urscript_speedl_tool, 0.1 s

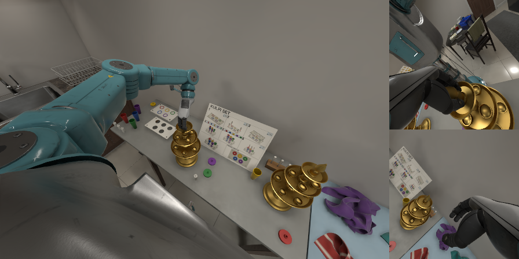R 509 283 43, 0 100 0, 40 0 92, 42, tips 15 18 124, 24 75 125, 7 75 125. L -51 463 453, 1 100 0, 12 0 99, 16, tips 16 -29 124, 26 -60 126, 6 -60 124. Base. Head 35 47. Camera 775, 0 74 68, 100 0 0

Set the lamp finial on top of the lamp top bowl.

speedl(in_tool([0.000, 0.000, 0.000, 0.00, 0.00, 0.00]), a=5) # right
rq_move(143) # right
set_thumb([0.000, 0.000, 0.000]) # right
set_index([0.000, 0.000, 0.000]) # right
set_middle([0.000, 0.000, 0.000]) # right
speedl(in_tool([-0.004, -0.002, 0.001, 0.04, -0.01, 0.51]), a=5) # left
rq_move(253) # left
set_thumb([0.000, 0.000, 0.000]) # left
set_index([0.000, 0.000, 0.000]) # left
set_middle([0.000, 0.000, 0.000]) # left
set_base([0.000, 0.000, 0.00])
set_head([0.00, 0.00])
